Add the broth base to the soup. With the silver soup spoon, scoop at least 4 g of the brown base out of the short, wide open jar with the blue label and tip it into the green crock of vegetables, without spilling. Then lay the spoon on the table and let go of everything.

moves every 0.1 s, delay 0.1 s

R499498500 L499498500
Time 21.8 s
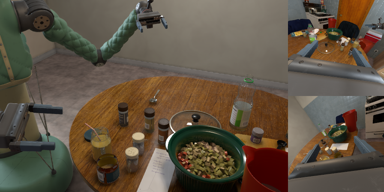C531 R444596372598517513510517402110e266583342 L510579538522522405403508479110e420654636

R499496500 L499496500
R499490501e503492500 L498490501e502491500
R498483501e503484500 L498482501e501483500
R498475501e503476500 L498475500e503477500
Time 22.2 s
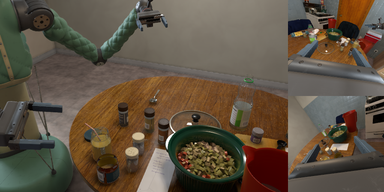C531 R444592372598517513510517402110e266579342 L510575538522522405403508479110e420650636

R498473500e503474499 L498473500e505476500
R499475500e504475499 L499474500e505477500
R499478500e504477500 L499477500e503478500
R499480501e504480500 L499479500e501479500
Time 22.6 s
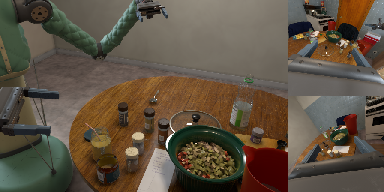C531 R444582372598517513510517402110e266569342 L510565538522522405403508479110e421641636

R499478501e503479500 L498478500e501478500
R498477500e503478500 L498477501e502478500
R498477500e503478500 L498477501e502478500
R498484501e503483500 L499483500e499481499
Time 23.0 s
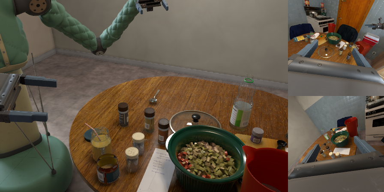C531 R443573372598517513510517402110e265560342 L510556538522522405403508479110e421632636

R499491501e504490500 Le498488499
R499497500e503497500 L498497500
Re504500500
hold
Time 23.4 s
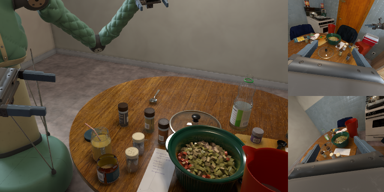C531 R444571372598517513510517402110e266558342 L510554537522522405403508479110e420629636

hold
R498497496500501499500 L498502500501501500500
R499496490500502499500 L499507500503502500494
R499494481501503499500 L499514499505503500500
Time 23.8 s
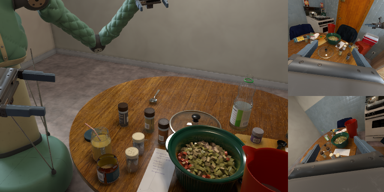C531 R444570370598517512509517402110e265559342 L510556537521524405402508480106e419629636

R500492473501504498500 L498521498506504501491
R500490464501506497500 L498529497509505501500
R500489458502508497500 L498536496511507501490
R500488454502508497500 L498542496513508501500
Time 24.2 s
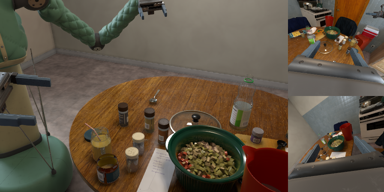C531 R444567355599513504501519402110e264560342 L510569536513536408401509489087e418626639

R500488455502508497500 L498547496514508501490
R500489460502507497500 L498550496514508501500
R500492468501506498500 L498551496513508502491
R499493478500504498500 L498552496513508502500
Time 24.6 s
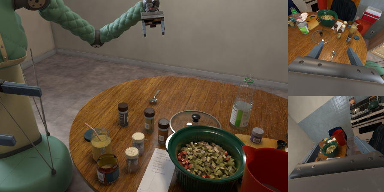C531 R445563337599510494492522403110e264562343 L510591534501554416400507503068e418622643

R499495488 L498550495512507501491
R499497494501501499500 L500549494511506501500
L500549492510506501494e513488504
R498499500 L501548489509506500500
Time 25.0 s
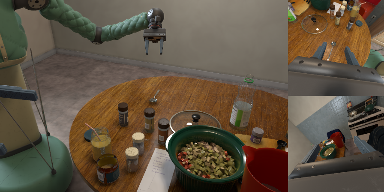C531 R445563334599509492490522403110e264563343 L510614531492567426401504514053e421618646

R498498501 L502545486508505500500
L503539485507504501500
L503534484506503500500
L503527484505503500500
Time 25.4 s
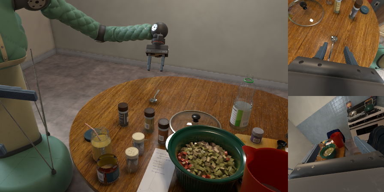C531 R445562334599509492490522403110e264563343 L512632524486574434402501521053e427615644

L502519486504502500497
L501511490
L500506494
L500502497500500500500
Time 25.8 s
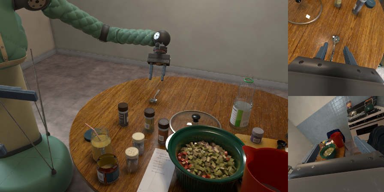C531 R445562334599509492490522403110e264563343 L513639520485576437403500523050e432614642

hold
hold
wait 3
R498497501 L498496501
hold
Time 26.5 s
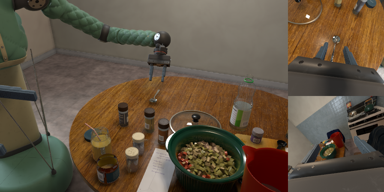C531 R445562334599509492490522403110e264563343 L513639519485576437403500523050e432614642

hold
hold
L500503504500501500497
L501510509
L503521516501502499500
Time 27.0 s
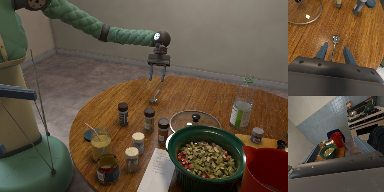C531 R445562334599509492490522403110e264563343 L513640521484576437403500524050e431614642

R498498501 L504528520501503499500
L503531517500503500488
L501528511500502500485
L500521505
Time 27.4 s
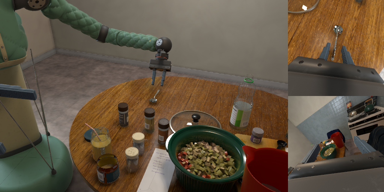C531 R445562334599509492490522403110e264563343 L515653528482576438404500528032e428616643

L499512502
hold
L499500500
hold
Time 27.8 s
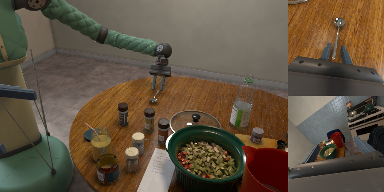C531 R445562334599509492490522403110e264563343 L515658528482577438404500528032e427617643

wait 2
L499499500
L499501500
L499503500
L499503501
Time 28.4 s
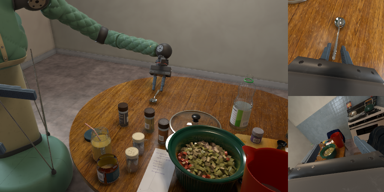C531 R445562334599509492490522403110e264563343 L515659528482577439404500528032e427617642

L499502501
L499502500
L499503500
L499503500
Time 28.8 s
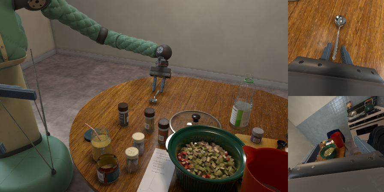C531 R445562334599509492490522403110e264563343 L515661528482577439404500528032e427618642

L498503500
L499498500
hold
hold
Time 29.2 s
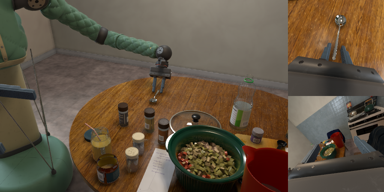C531 R445562334599509492490522403110e264563343 L515661528482577438404500528032e427618642

hold
hold
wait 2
L499498500500500500468
hold
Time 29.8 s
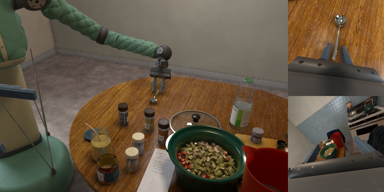C531 R445562334599509492490522403110e264563343 L515661528482577439404500528032e427618642

hold
hold
hold
hold
L498494500500499500500
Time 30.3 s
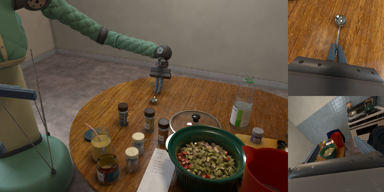C531 R445562334599509492490522403110e264563343 L515661528482577439404500528008e427618642

L497489500
L496481499501498499500
L496474498502497499500
L495467497502496500500
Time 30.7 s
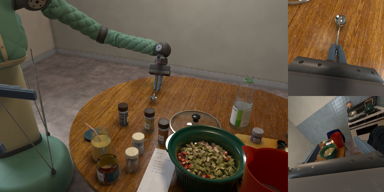C531 R445562334599509492490522403110e264563343 L514654528485578439403500525008e427615644

L494459496502495500500
L491453494503494500500
L489451492504493499500
L487455488503491499500
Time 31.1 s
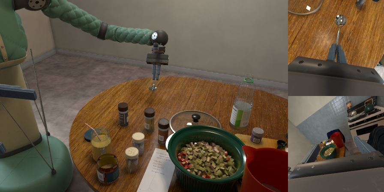C531 R445562334599509492490522403110e264563343 L511636525491581442401500516008e429610647

L485461485503490500500
L481467480503488501500
L478472475504485501500
L475478470504483500500e518495491
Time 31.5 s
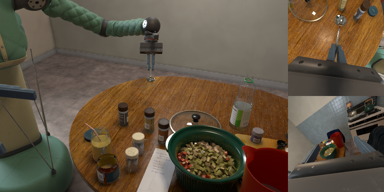C531 R445562334599509492490522403110e264563343 L504622517501584446400499497008e433606647

L472482466503482500500
L471485463503481501500
L471486461503481501500
L471487460503481501500
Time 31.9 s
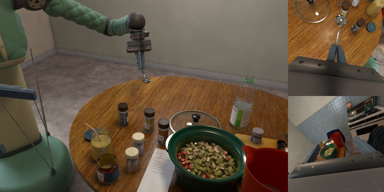C531 R445562334599509492490522403110e264563343 L492616501514587453405500470008e444603641

L472489461503481501500
L478492469501484501500
L483494476500488500500e534482476
L485495480500490500500e535472478
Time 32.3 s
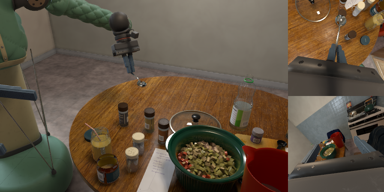C531 R445562334599509492490522403110e264563343 L482613486525588461416500446008e460595631

L486495480500490500500e534474475
L487496481500491500500e526491472
L488497481500491500500e523498469
L489498482500491500500e518508467
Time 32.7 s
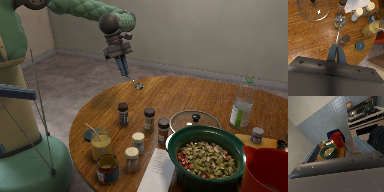C531 R445562334599509492490522403110e264563343 L477612478530589465423501436008e472588620

L489497482500491500500e511524464
L486498479499490500500
L484499474499488499500
L483499469499486499500
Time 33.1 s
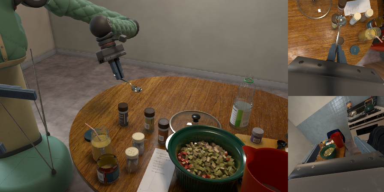C531 R445562334599509492490522403110e264563343 L472612469535588469434500425008e475601603

L481499463499484499500
L480499458499482498500
L480499460499483498500
L484499468499487498500e503513441
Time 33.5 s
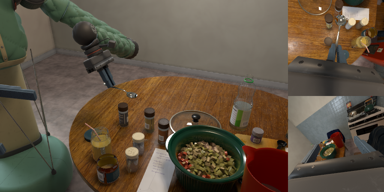C531 R445562334599509492490523403110e264563343 L465612452544587478455501411008e474621571

L488499475499490499500e520482460
L490499478500491499500e530463467
R499498502 L491499477500491499500e530458466
L491500477499491499500e526459465
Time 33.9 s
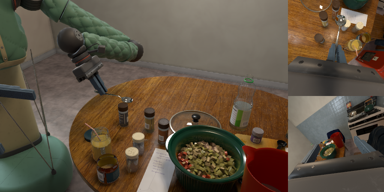C531 R444562334599508492490522403110e263563343 L460613441549586485469501405008e484609555

R499499501 L491500476499491499500e523460463
L490500476499491499500e518462461
L489499474499491499500e515462458
L490499471500490498500e512460451
